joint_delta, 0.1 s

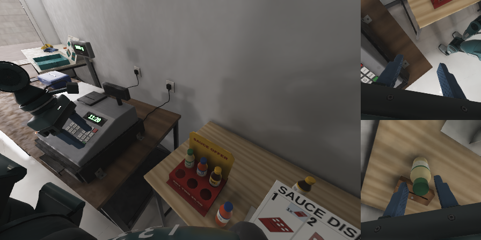R joints 89 86 -112 83 94 -67 155, 364 -574 131, 0 1 -100, -35 94 1, 46. L joints 96 114 -86 124 107 -85 -47, 276 429 306, 20 -28 -94, -84 -54 -1, 61. Torso joints 488. Base. Camera 108 33 626, 71 30 -64, 39 -92 0

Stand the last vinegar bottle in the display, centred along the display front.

R498501499500500506499500 B500500500
